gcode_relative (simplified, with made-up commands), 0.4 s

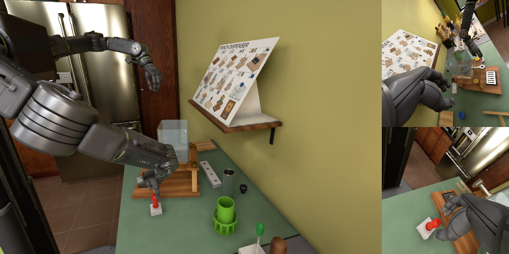R 431 -173 94, 0 0 -100, -26 96 0, 40, tips 13 13 105, 20 66 105, 5 66 106, -8 34 55, -18 33 50. L 494 199 404, 0 0 -100, -50 86 0, 23, tips 13 -22 104, 20 -57 106, 5 -57 106, -8 -34 55, -18 -33 50. Base. Camera 412 -736 549, 26 90 -36, 96 -28 -2

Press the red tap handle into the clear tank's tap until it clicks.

T1 G91 G1 X0.3 Y0.3 Z-27.0 A-0.1 B-0.4 C0.0 S24.2
T1 M100 (thumb) -0.1 8.9 0.1
T1 M100 (index) 0.0 -8.4 0.1
T1 M100 (middle) 0.0 -10.1 0.1
